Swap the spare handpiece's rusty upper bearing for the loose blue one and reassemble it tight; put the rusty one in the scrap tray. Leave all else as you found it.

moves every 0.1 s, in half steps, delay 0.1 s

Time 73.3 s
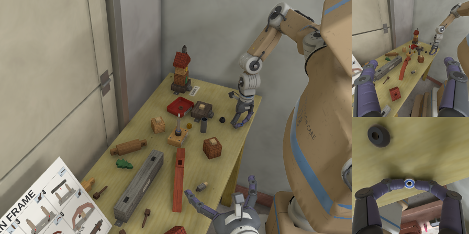C540 R579756543500600500576500565015t500483629i500515628e605639559 L532659379484522596597488519126t500575646i500426647e588661283

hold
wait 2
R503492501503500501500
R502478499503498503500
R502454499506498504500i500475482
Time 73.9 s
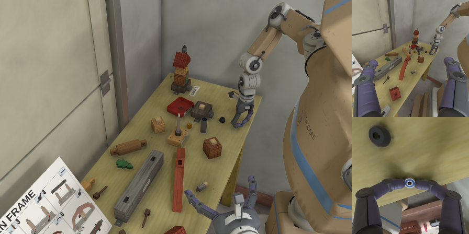C540 R580755543500600501576500565015t500483630i500515629e607638559 L532659379484522596597488519126t500575646i500426647e588661283

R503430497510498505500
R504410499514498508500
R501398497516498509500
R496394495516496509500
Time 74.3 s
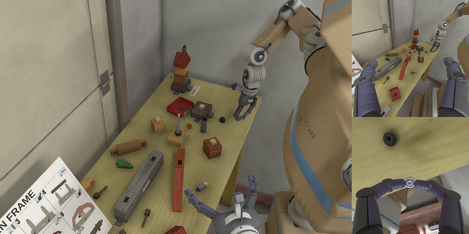C540 R580740543494600508575499566015t500483630i500514630e619633560 L532659379484522596597488519126t500575646i500426647e588661283

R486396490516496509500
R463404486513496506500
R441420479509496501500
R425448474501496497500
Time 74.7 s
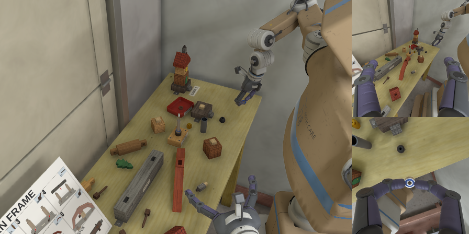C540 R574720540488598517573497568015t500483630i500514630e616631560 L532659379484522596597488520126t500575646i500426647e588661283

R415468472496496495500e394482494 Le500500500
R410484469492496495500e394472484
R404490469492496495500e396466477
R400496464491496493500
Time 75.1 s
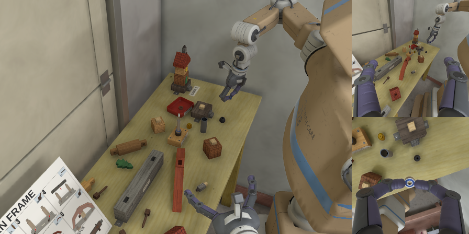C540 R556714534491599514571497570015t500483630i500514630e594627558 L531659379484522596597488520126t500575646i500426647e588661283

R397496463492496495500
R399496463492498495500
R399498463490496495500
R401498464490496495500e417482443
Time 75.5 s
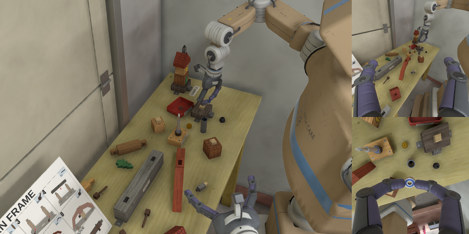C540 R536714528496600508570497572015t500483630i500514630e578624551 L531659379483522596597488520126t500575646i500426647e588661283

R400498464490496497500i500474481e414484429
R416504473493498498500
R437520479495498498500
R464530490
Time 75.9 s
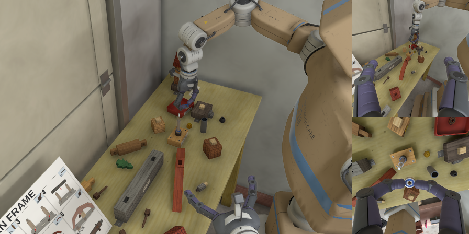C540 R514715520500600501567499574015t500483630i500514630e559624535 L531659379483522596597488520126t500575646i500426647e589661283

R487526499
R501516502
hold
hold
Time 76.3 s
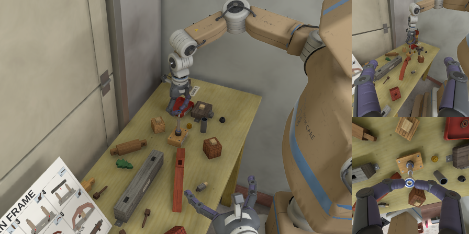C540 R511720519501600500567499574015t500483630i500514630e557626533 L532659379484522596597488520126t500575646i500426647e589661283

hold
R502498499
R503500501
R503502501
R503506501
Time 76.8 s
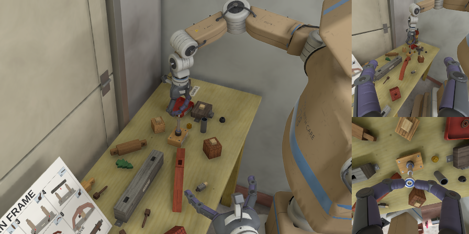C540 R511721519500600500567500574015t500483630i500514630e557626533 L531659379484522596597488519126t500575646i500426647e589661283

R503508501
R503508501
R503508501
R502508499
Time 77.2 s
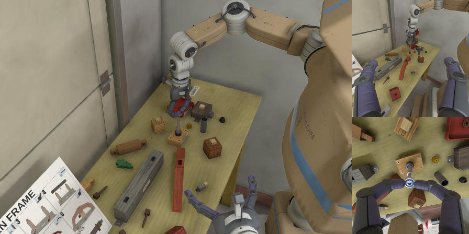C540 R511723519500600500567500574015t500483630i500514629e556628533 L532659379484522596597488519126t500575646i500426647e589661283

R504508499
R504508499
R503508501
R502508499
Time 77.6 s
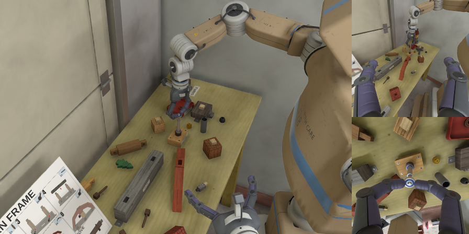C540 R511725519500600500567500574015t500483630i500514629e556629532 L531659379484522596597488519126t500575646i500426647e589661283

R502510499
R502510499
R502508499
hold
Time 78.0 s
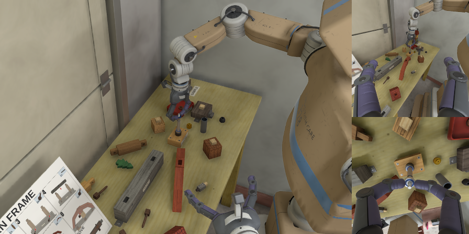C540 R511727519500600500567500574015t500483630i500514629e556630532 L532659379484522596597488519126t500575646i500426647e589661283

hold
Rt500514492i500478485
Rt500505503i500487498
Rt500486515i500511516
Rt500457518i500545520
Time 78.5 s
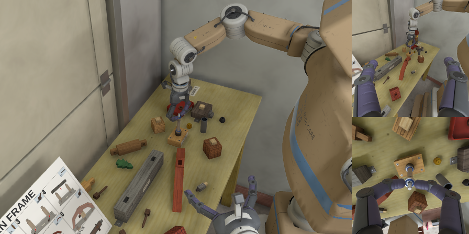C540 R511727519500600500567500574014t500483632i500514631e556630532 L532659379484522596597488519126t500575646i500426647e589661283

Rt500445511i500554514
Rt500461502i500547502
R504496500
Rt500493498
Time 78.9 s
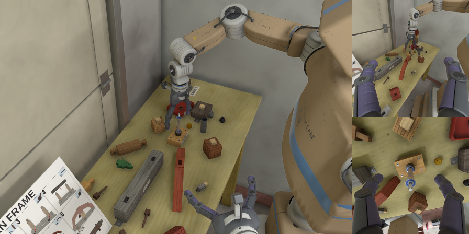C540 R511728519500600500567500574121t500430648i500568648e556630532 L531659379484522596597488520126t500575646i500426647e589661283

hold
R503496501t500505499i500493499
R503492501t500514500i500489500
R502488499i500490499
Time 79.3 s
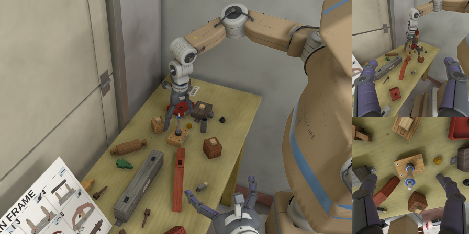C540 R511727519500600500567500574122t500430646i500569647e556630532 L531659379484522596597488519126t500575646i500426647e589661283

R502486499t500509499i500490499
R502486499t500505499i500490499
R502488499t500504500i500488500
R502488499t500505500i500488500
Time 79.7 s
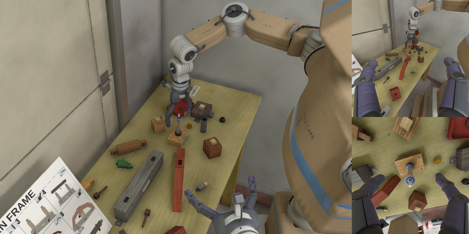C540 R511725519500600500567500574096t500443646i500555646e556629532 L532659379484522596597488519126t500575646i500426647e589661283

Rt500507500i500487500
Rt500508500i500488500
Rt500508500i500488500
Rt500508500i500488500
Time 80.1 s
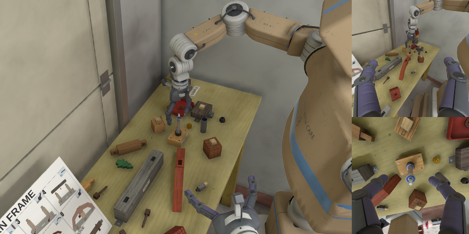C540 R511724518500600500567500574073t500451646i500541646e556628532 L531659379484522596597488519126t500575646i500426647e589661283

Rt500508500i500488500
Rt500508500i500488500
Rt500511500i500490500
Rt500512500i500495500
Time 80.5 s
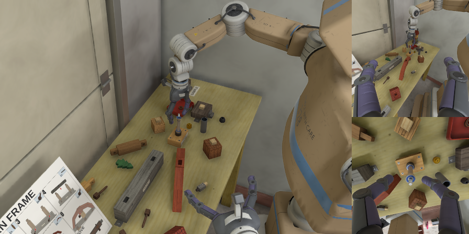C540 R511724518500600500567500574049t500461646i500527647e556628532 L531659379484522596597488519126t500575646i500426647e589661283

R504498499t500512500i500497500
Rt500502500i500498500
R504498500t500508498i500484495
Rt500505500i500499500
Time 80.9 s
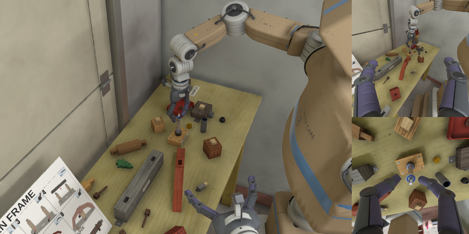C540 R511724518500600500567500574034t500472646i500522646e556628533 L531659379484522596597488519126t500575646i500426647e589661283

Rt500511497i500488496
Rt500500501i500505502
Rt500503501i500504502
hold
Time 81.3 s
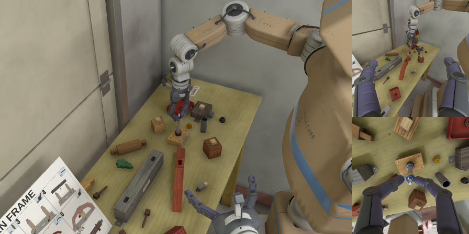C540 R511724518500600500567500574020t500479645i500516645e556628533 L532659379484522596597488519126t500575646i500426647e589661283

Rt500504501
Rt500505500
Rt500505500
Rt500501499i500498499
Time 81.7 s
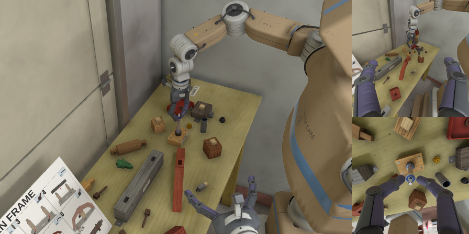C540 R511724518500600500567500574020t500483646i500520647e556628533 L531659379484522596597488519126t500575646i500426647e589661283

Rt500509496i500485495
Rt500520490i500470486
Rt500529484i500461476
Rt500523487i500468480
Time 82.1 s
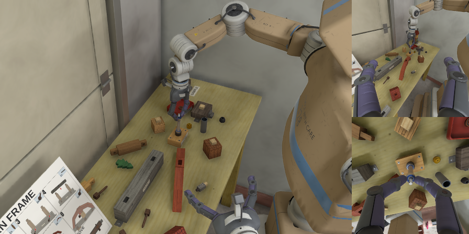C540 R511724518500600500567500574009t500487645i500513644e556628533 L531659379484522596597488519126t500575646i500426647e589661283

R502502499i500469481
R502506499t500521488i500468480
R502510499t500522487i500467479
R502514499i500466478
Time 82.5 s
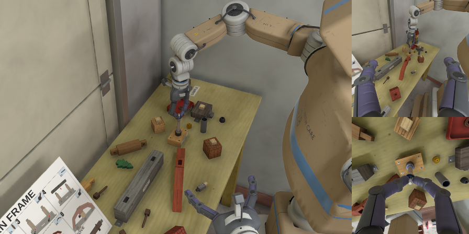C540 R511724518500600501567500574005t500490643i500512644e556628532 L532659379484522596597488519126t500575646i500426647e588661283

R503516501t500523486i500465477
R503516501
R503518501
R503522501
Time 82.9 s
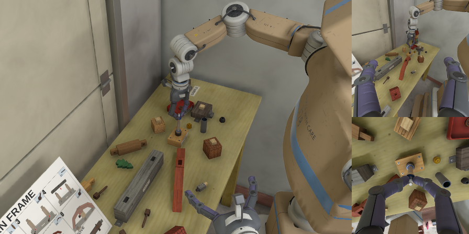C540 R511725518500600501567499574005t500491643i500512644e556629532 L532659379484522596597488519126t500575646i500426647e588661283

R504522500498500501500
R504522500
R504522500
R504526500
